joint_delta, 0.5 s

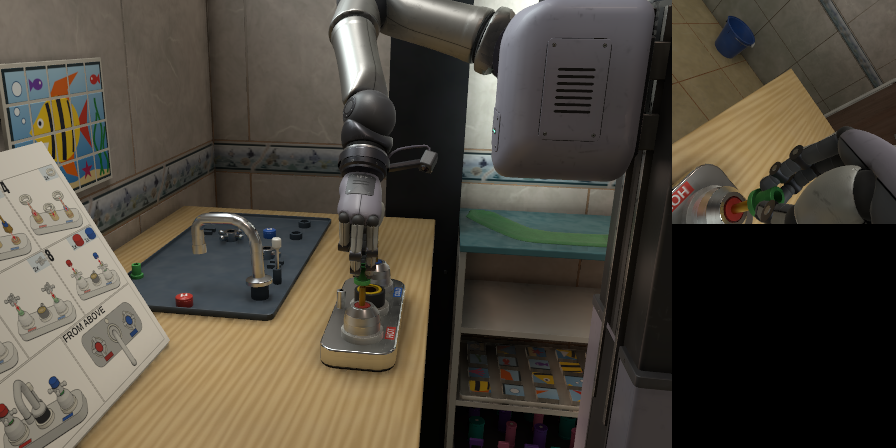R joints 110 16 58 128 61 23 -143, 280 138 120, 4 5 -100, -5 100 4, 5, tips 12 30 104, 20 47 105, 4 49 105, -8 36 47. Torso joints 824. Base. Camera 183 861 396, 17 -94 -29, -98 -18 1

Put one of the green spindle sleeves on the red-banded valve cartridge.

R443500492486427518520495t502516494i497490496m500491496r500499500 B500500500
